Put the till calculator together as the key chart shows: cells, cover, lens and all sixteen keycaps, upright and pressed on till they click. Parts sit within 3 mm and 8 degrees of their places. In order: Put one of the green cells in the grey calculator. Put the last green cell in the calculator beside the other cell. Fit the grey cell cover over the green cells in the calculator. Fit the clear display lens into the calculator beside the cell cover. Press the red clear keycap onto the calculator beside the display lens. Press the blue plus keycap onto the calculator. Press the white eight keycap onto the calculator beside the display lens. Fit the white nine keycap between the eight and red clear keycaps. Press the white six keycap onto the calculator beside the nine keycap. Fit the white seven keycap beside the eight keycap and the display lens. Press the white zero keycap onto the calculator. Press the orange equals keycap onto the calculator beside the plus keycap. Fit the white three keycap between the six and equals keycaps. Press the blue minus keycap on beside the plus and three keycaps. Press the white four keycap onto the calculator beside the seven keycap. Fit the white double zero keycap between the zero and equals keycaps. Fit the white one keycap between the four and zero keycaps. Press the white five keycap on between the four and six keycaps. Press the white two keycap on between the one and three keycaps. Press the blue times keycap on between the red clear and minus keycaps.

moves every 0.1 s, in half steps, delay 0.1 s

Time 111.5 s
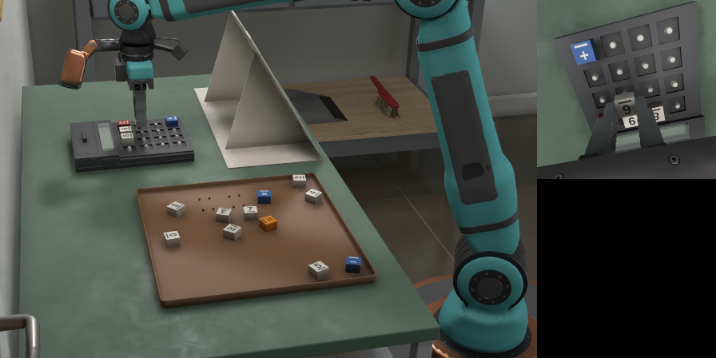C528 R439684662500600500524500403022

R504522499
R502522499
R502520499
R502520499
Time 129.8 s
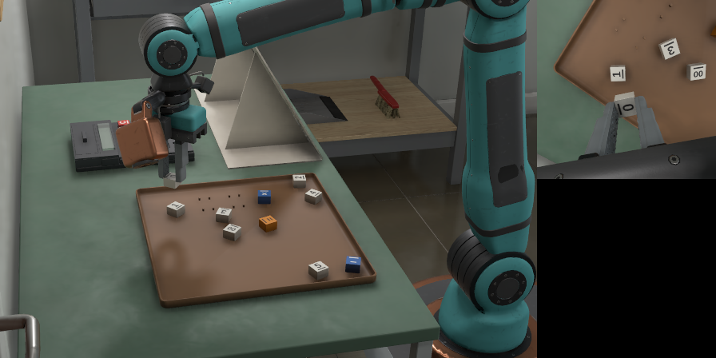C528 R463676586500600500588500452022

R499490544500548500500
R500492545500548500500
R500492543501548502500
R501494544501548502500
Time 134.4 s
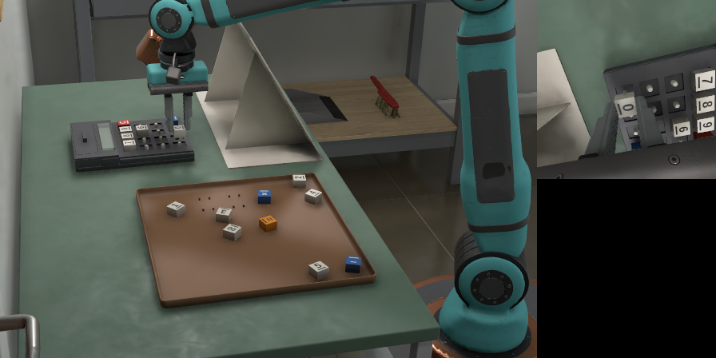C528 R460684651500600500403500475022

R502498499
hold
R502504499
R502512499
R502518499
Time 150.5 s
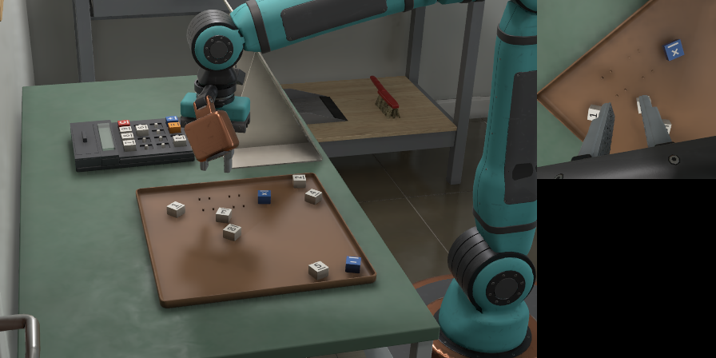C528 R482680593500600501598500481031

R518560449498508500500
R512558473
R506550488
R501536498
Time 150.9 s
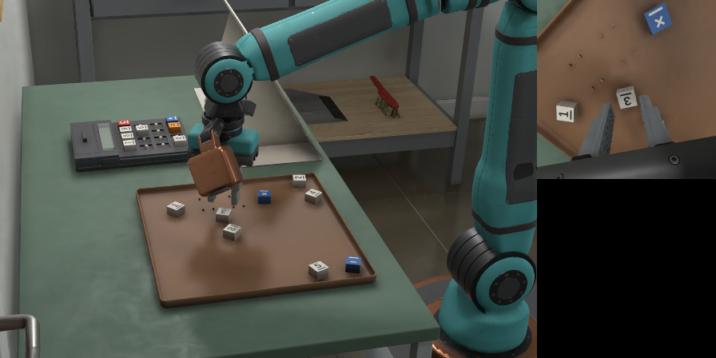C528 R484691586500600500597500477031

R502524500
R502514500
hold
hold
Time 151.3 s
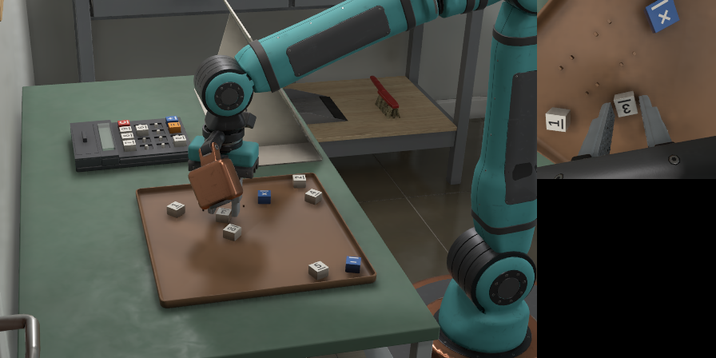C528 R484694586500600500597500477031

hold
hold
hold
R500498502
R501498504
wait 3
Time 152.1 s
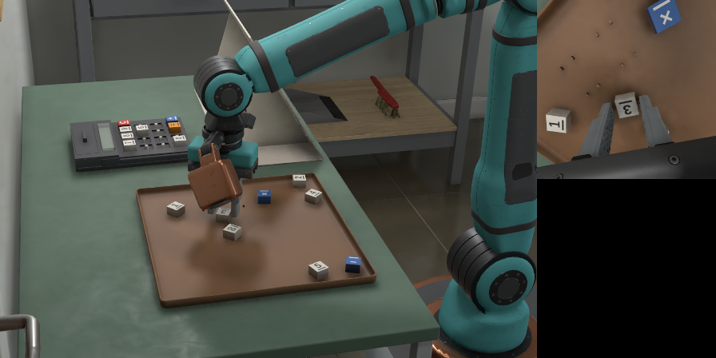C528 R484694586500600500597500477031

R502498500500500500469
hold
hold
hold
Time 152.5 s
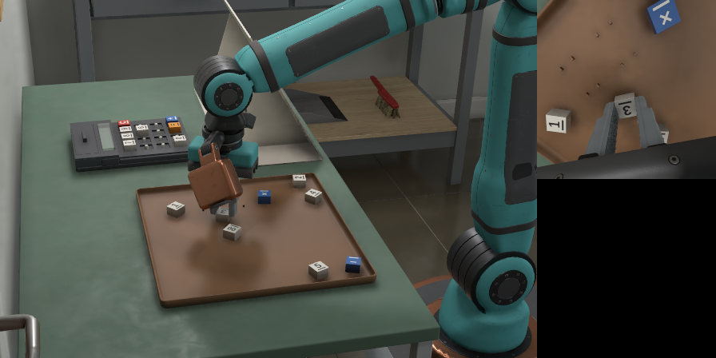C528 R484694586500600500597500477022

R502496501
R502484501
R500470502
R498452509500504500500
R492438520500508500500
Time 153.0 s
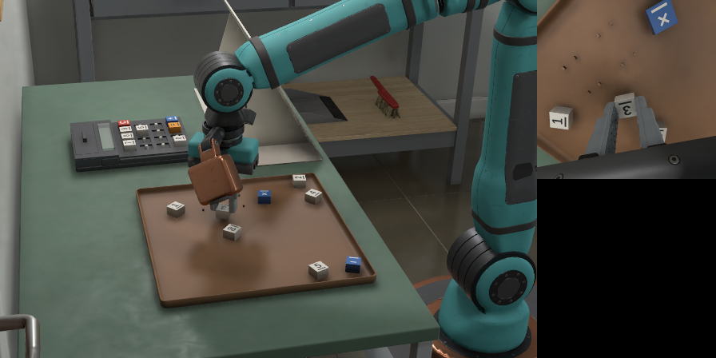C528 R484691586500600500597500477022

R483432543500518500500
R471432565500526502500
R461444585500536500500
R455454596502542499500
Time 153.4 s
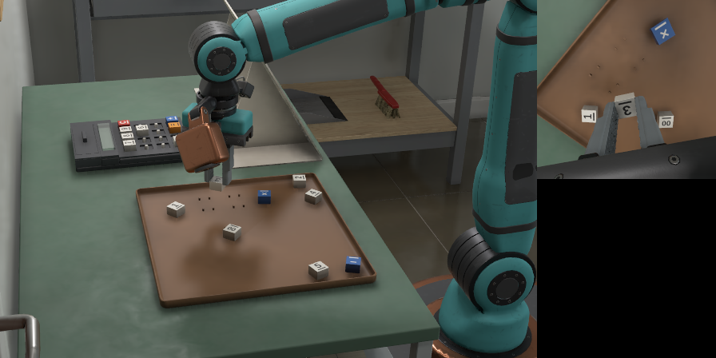C528 R481681594500600499594500467022

R452468604502544499500
R452478610503544501500
R451488611501544502500
R451492609501544502500
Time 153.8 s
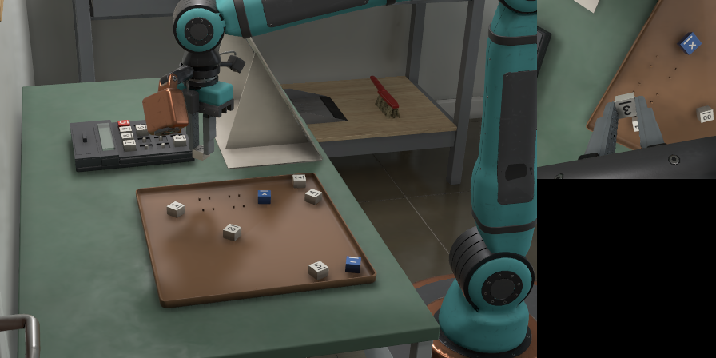C528 R472675611500600499582499443022

R452496607503544500500
R452498605503544500500
R454498605503542500500
R454500604501542501500
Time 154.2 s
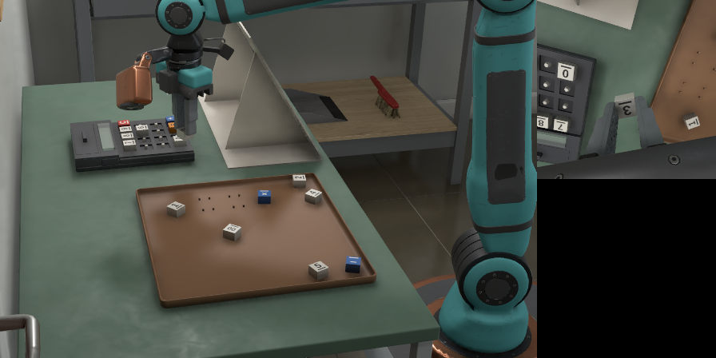C528 R463675632500600499562499422022

R453500604502542501500
R453500602502542501500
R456504600502540501500
R458508593502536501500
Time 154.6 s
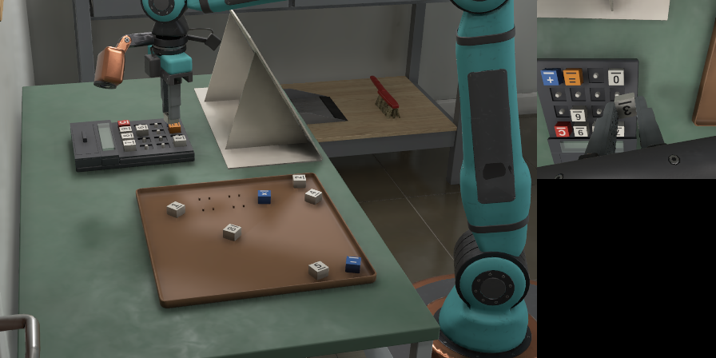C528 R455675650500600499541499409022

R463518582502530501500
R469526570503524499500
R480534548502516501500
R487538530
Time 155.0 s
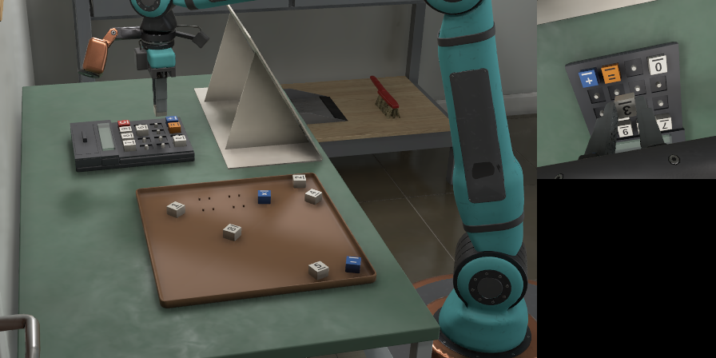C528 R449678662500600500527500404022

R497532512
R499524504500500500500
hold
hold
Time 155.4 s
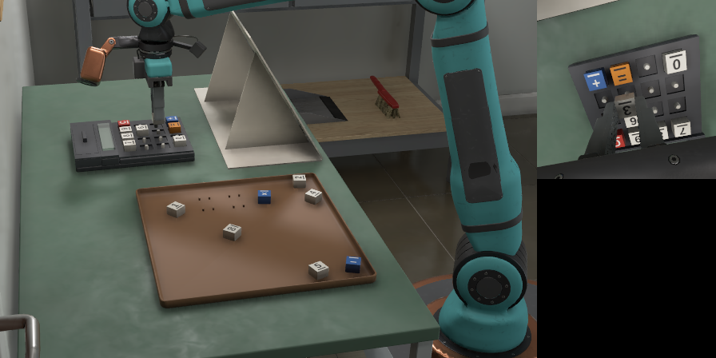C528 R448684665500600500524500403022

R502500499
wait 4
R503496497
hold
hold
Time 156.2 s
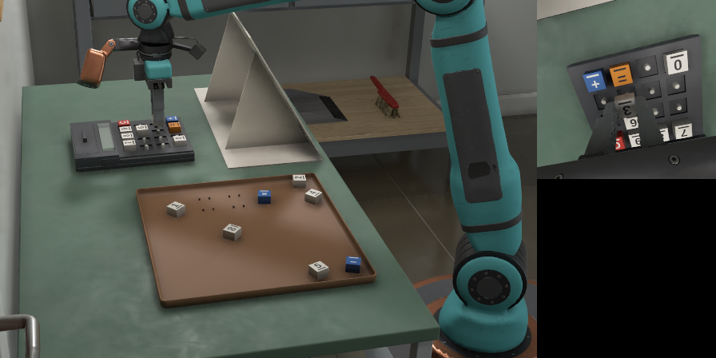C528 R448685665500600500524500403022

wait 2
R502506499
R502516499
R502522499
R500522498
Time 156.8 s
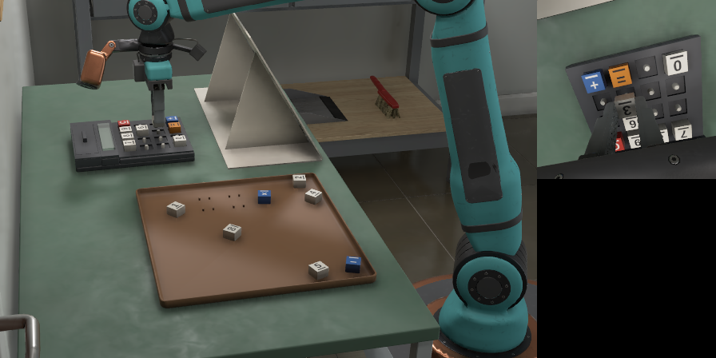C528 R448686664500600500524500403022

R502520499
R502520499
R502518499
R502518499
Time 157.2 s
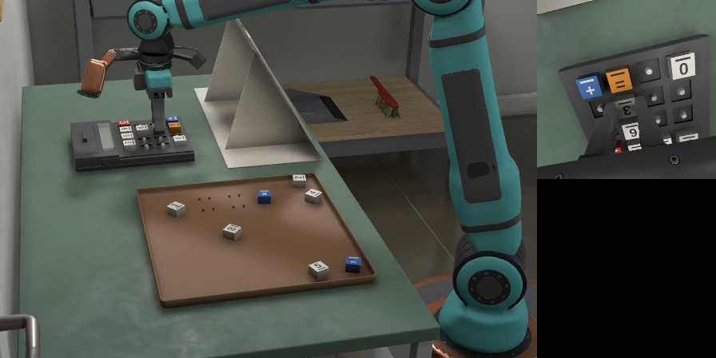C528 R448690664500600500525500403022

R502518499
hold
R502508499
R502498499
R502496499
hold
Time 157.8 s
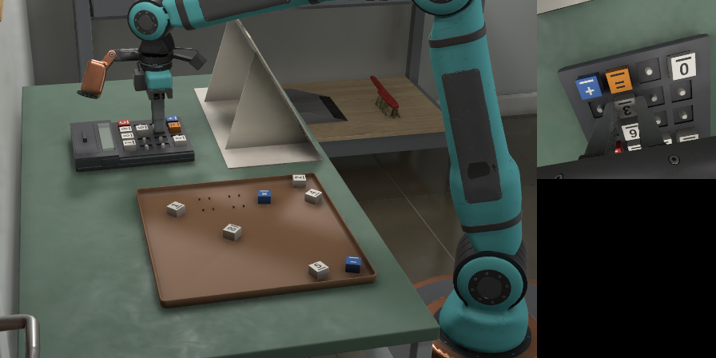C528 R448690664500600500524500403022

hold
R502496499500500500510
R502496499500500500509
hold
hold
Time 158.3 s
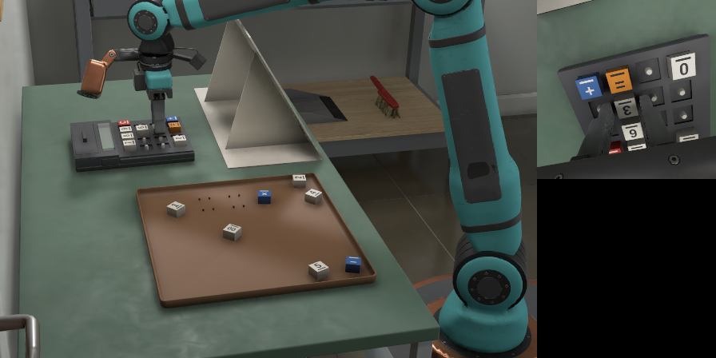C528 R448690664500600500524500403031

R502494499
R502482499
R503468495
R509450482
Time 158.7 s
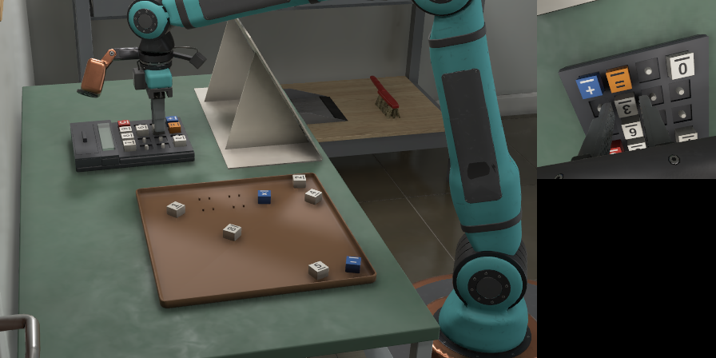C528 R448688664500600500524500403031

R519440464500502500500
R533438436500504500500
R545444410500506500500
R555458390500508500500
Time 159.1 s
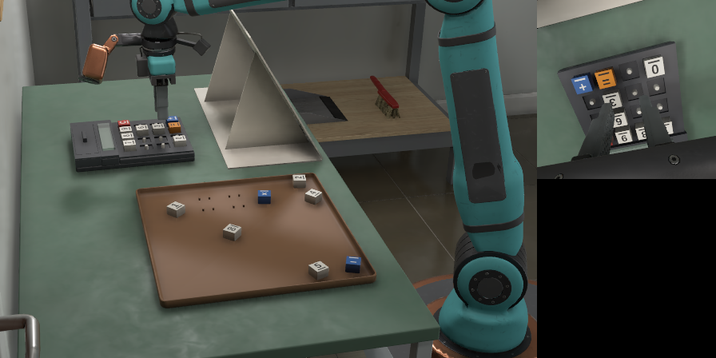C528 R451679657500600500523500403031

R561472381500510500500
R566484377500512500500
R568492375500512500500
R572496375500512500500
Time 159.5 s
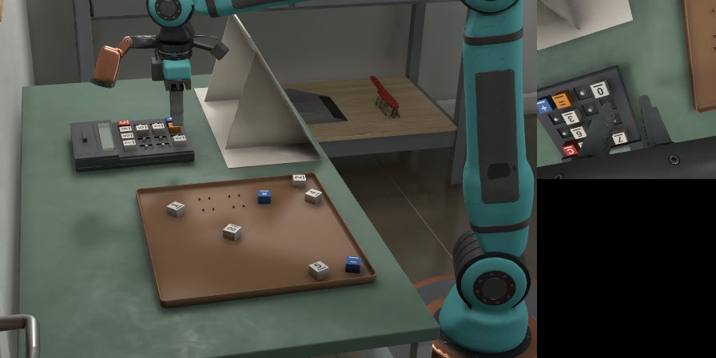C528 R461675637500600500517500401031

R573498376498510500500
R574498380498510500500
R576498381498510500500
R580498383498512500500
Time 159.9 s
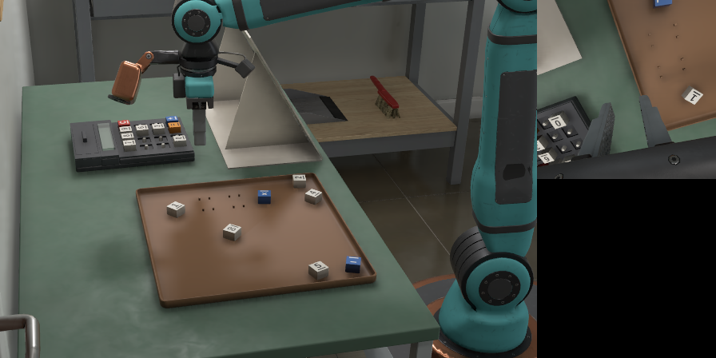C528 R474675616500600501511501401031

R584498386498512500500
R587498389498512500500
R589498392498510500500
R593498392498510500500
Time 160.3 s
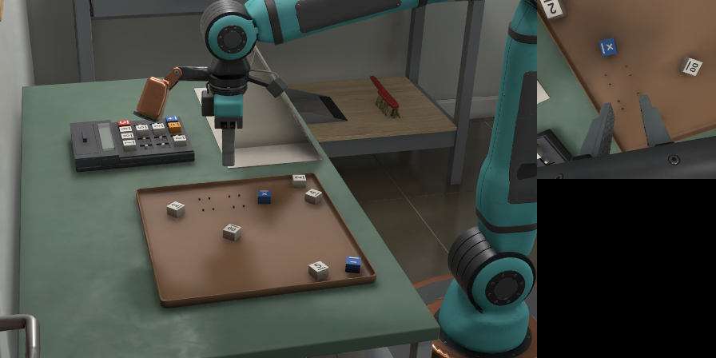C528 R490675594500600501503501400031

R595498395498510500500
R598498398498512500500
R600498400498512500500
R603500403498512500500
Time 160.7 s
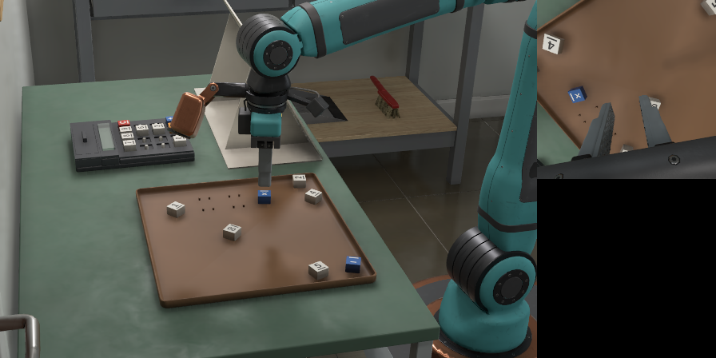C528 R504675578499600500497500400031

R603502403498510498500
R604510407498510498500
R601520411500510498500
R594532420500510498500
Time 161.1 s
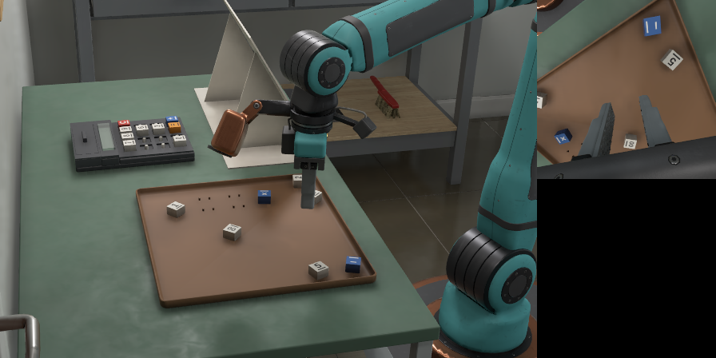C528 R523676560499600501490500400031

R584542430498508498500
R564550445498506500500
R549556460498504500500
R529556476
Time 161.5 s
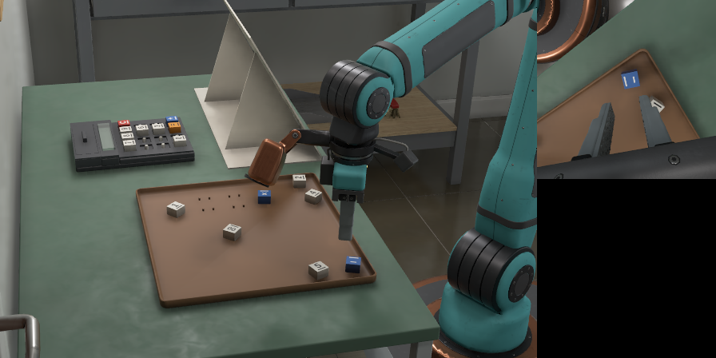C528 R535683550499600501486501401031

R515552490
R504542497
R502530500
R502516500
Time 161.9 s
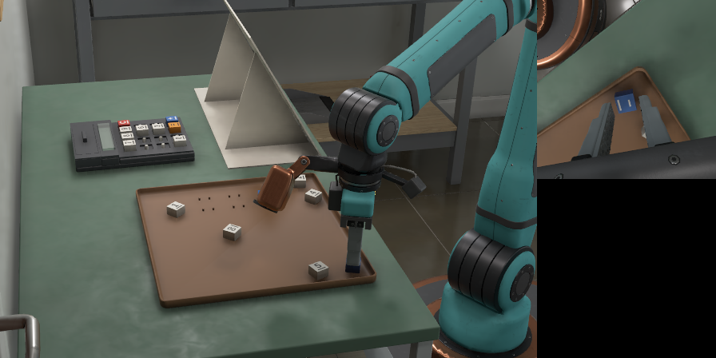C528 R537693548500600500486500401031

R502506502
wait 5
R500498502
R501498504
hold
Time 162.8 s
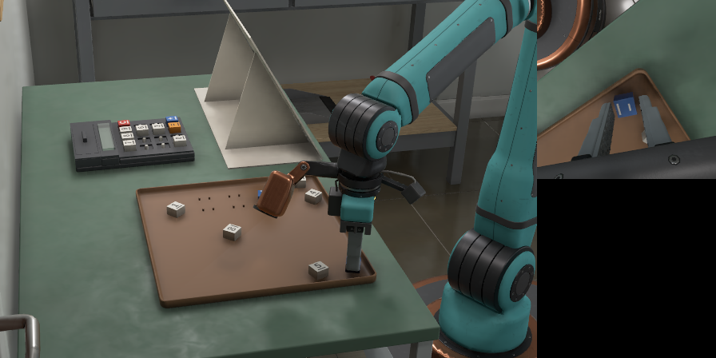C528 R537694548500600500486500401031

hold
hold
R502498500500500500469
hold
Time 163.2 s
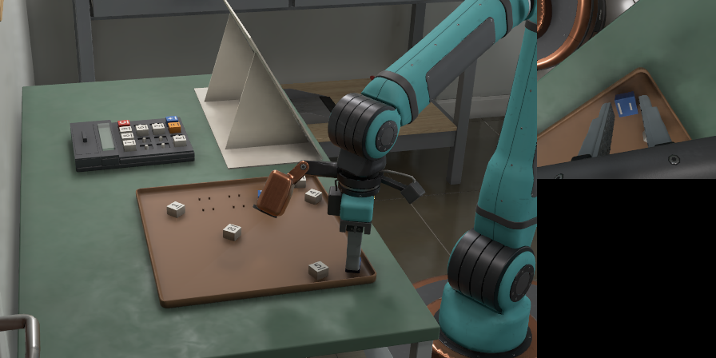C528 R537694549500600500486500401031

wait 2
R500496502
R500484502
R500468502
R493448509500502500500
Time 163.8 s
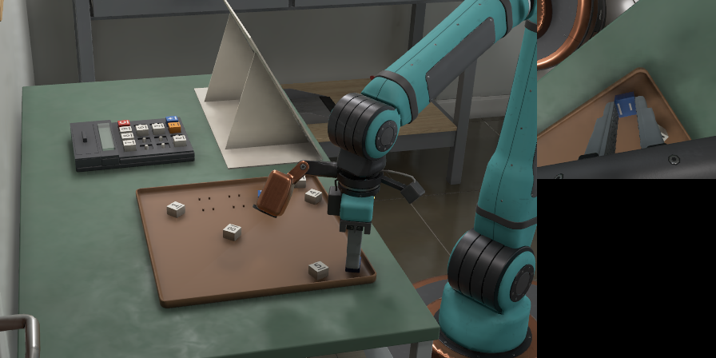C528 R537693548500600500486500401022

R483436521500506500500
R457430540500512500500
R436432560500518500500
R416442578500524500500
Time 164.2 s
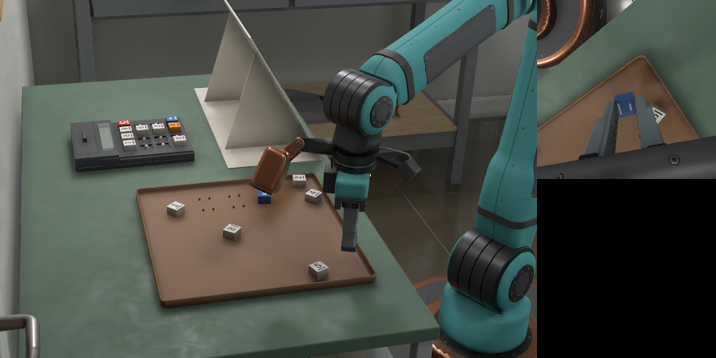C528 R533682553500600500482500402022

R408456588500528500500
R404472594502530500500
R400484598502530501500
R401492600503532501500
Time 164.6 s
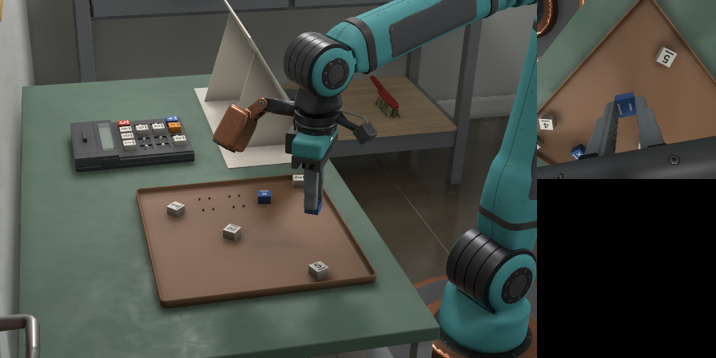C528 R517675567501600499466499406022

R401496602503532501500
R405498605503532501500
R404500606503532501500
R408500609503532501500
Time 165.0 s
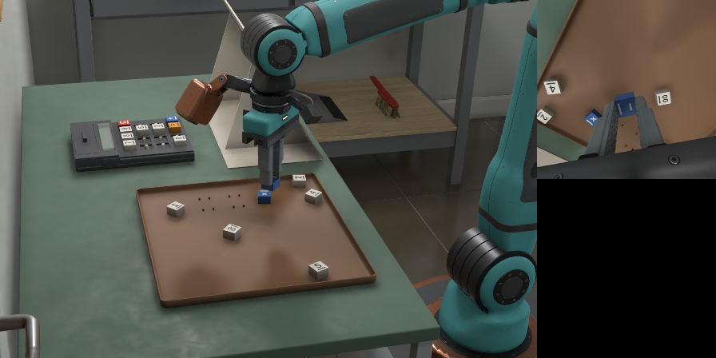C528 R502675582501600499450499413022

R411500610503532501500
R414500614501532502500
R417500614501532502500
R418500616501532502500
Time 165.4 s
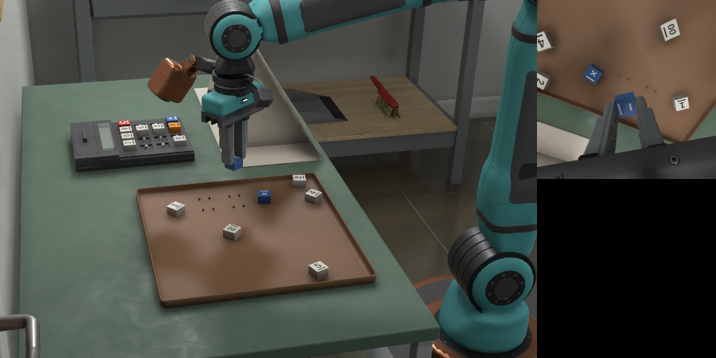C528 R486675601501600499435500424022

R422498617503532500500
R425500621503530500500
R427498622503530500500
R430500623502532501500
